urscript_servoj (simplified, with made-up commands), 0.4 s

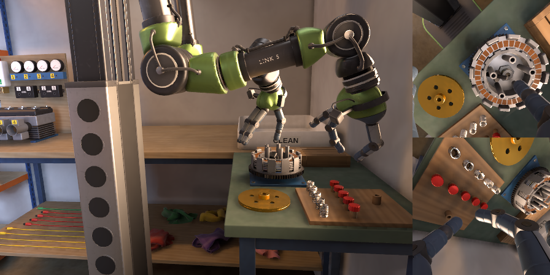R joints 7 3 102 2 -81 -136, 511 -206 1007, -6 49 -87, -70 60 39, 63, tips 0 -34 146, 12 1 142, -12 90 139. L joints -50 1 100 -40 -108 -101, 353 -7 985, -14 10 -99, 72 69 -3, 125, tips 0 53 147, 12 -87 140, -12 -91 138. Torso joints 810. Base. Camera 296 -873 1167, -13 97 -20, 99 12 -3
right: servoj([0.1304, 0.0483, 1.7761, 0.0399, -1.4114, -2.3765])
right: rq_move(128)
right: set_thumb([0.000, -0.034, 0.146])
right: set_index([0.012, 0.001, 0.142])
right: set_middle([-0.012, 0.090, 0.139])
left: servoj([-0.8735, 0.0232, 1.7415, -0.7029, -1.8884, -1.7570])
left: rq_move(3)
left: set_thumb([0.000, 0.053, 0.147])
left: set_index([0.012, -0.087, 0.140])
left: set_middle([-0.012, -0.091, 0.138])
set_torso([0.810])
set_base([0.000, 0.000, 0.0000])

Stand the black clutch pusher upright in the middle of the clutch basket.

right: set_index([0.012, 0.002, 0.142])
right: set_middle([-0.012, 0.089, 0.139])
left: rq_move(51)
left: set_thumb([0.000, 0.034, 0.147])
left: set_index([0.012, -0.074, 0.146])
